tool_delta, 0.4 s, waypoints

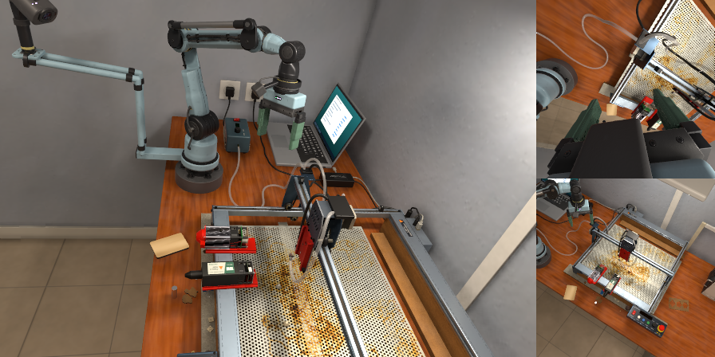R 97 457 819, 1 99 -12, 77 -9 -64, 94. Camera 752, 9 58 81, 99 -16 0

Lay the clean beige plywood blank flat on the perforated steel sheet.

R441469558505492506500
